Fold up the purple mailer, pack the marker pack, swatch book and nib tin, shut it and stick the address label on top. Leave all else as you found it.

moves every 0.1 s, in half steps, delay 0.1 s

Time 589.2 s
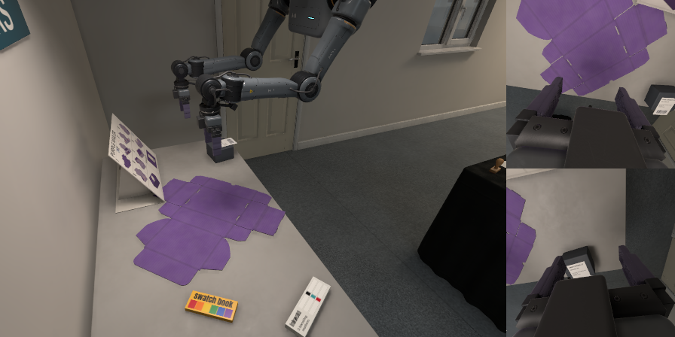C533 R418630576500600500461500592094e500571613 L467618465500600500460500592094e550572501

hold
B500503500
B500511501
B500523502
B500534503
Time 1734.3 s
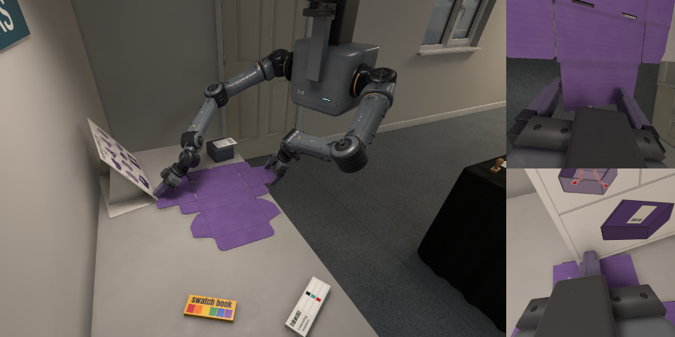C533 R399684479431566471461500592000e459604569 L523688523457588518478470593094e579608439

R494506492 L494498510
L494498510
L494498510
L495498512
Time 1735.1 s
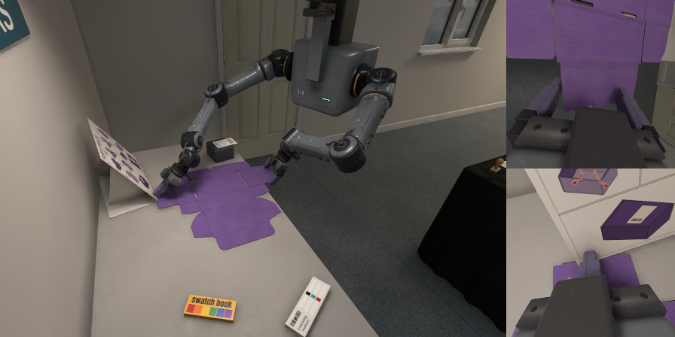C533 R399684479431566471461500592000e459604569 L523688524457588518478470593094e579608440

L495498512
L495498512
L495498512
L493498513
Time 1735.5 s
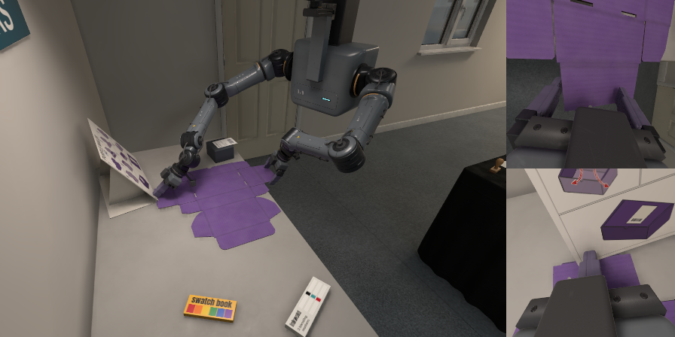C533 R399684479431566471461500592000e459604569 L523688525457589518478470593094e578608441

hold
L493498513
hold
L494498510
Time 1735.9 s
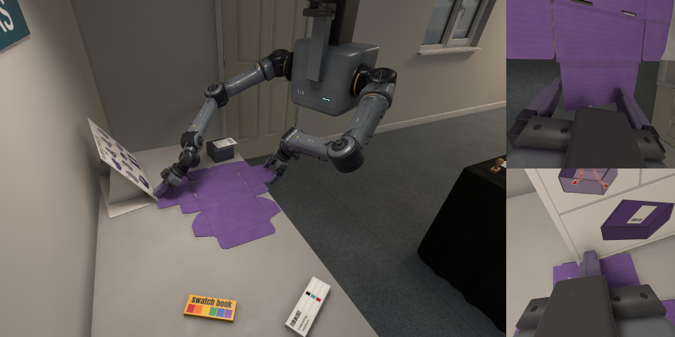C533 R399684479431567471461500592000e459604569 L523688526457589518478470593094e577609441

L495498512
L495498512
L495498512
L495498512
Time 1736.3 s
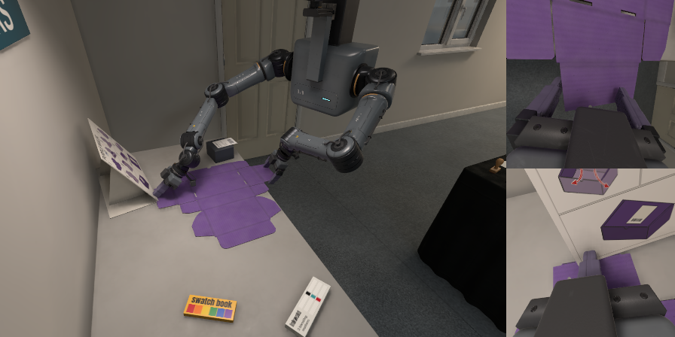C533 R399684479431567471461500592000e459604569 L522688526457588518478470593094e577609442

L495498512
L495498512
L495498512
hold
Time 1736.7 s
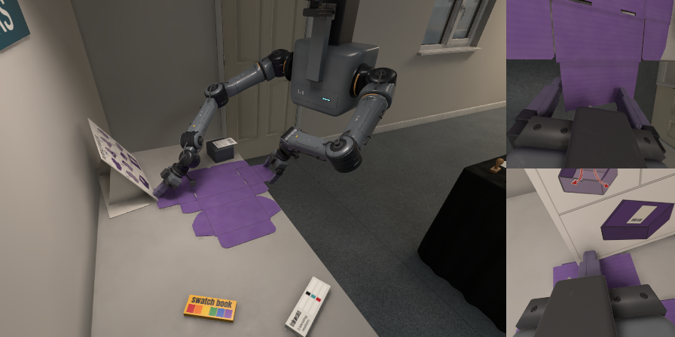C533 R399684479431567471461500592000e459604569 L522688527457588518478470593094e576610442

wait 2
L495498507
hold
R492506493 L495498507
L495498507
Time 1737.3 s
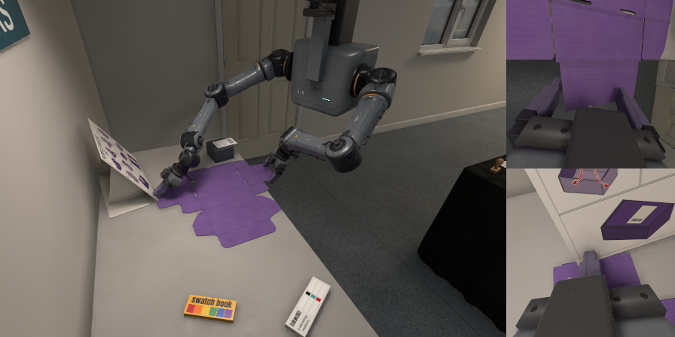C533 R399684479431567471461500592000e459604569 L522688528457588518478470593094e576610443

L496498509
L494498510
L494498510
L494498510
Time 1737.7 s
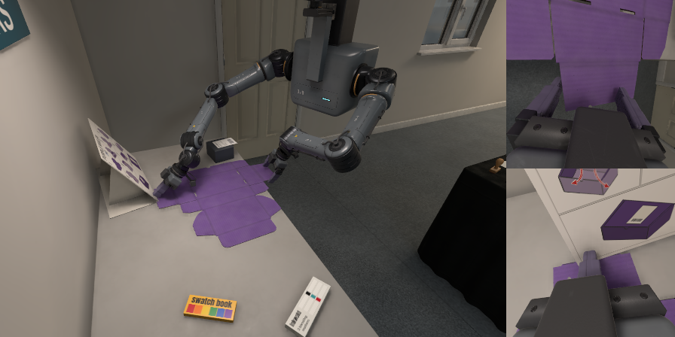C533 R399684479431567471461500592000e459604569 L522688528457588518478470593094e576610443

L494498510
L494498510
L494498510
L493498513
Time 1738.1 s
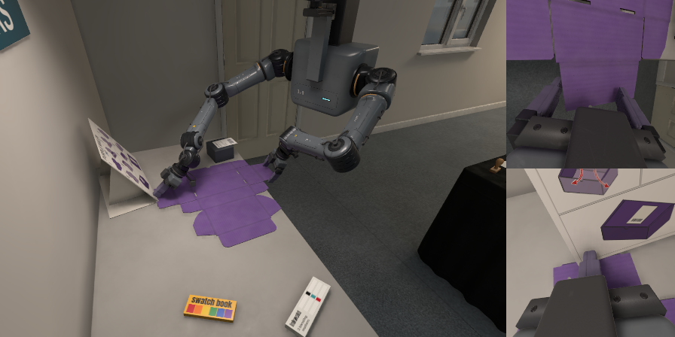C533 R399684479431567471461500592000e459604569 L522688529457588518478470593094e575610444

hold
L493498513
hold
L493498513
